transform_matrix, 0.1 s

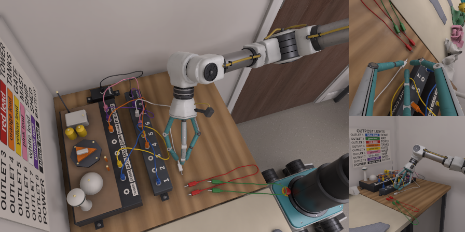R 606 -216 49, 18 60 -78, 94 12 31, 20, tips 0 -16 199, 14 8 200, -14 9 199. Base. Camera 756 39 802, -20 -47 -86, -94 32 5
matrix: -0.279 0.942 0.185 0.606 0.790 0.115 0.602 -0.216 0.546 0.314 -0.776 0.049; gripper: 0.020; thumb: 0.000 -0.016 0.199; index: 0.014 0.008 0.200; middle: -0.014 0.009 0.199
base: 0.000 0.000 0.000

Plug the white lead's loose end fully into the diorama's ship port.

matrix: -0.281 0.942 0.187 0.606 0.792 0.117 0.599 -0.215 0.542 0.316 -0.779 0.039; index: 0.015 0.008 0.200; middle: -0.014 0.008 0.200
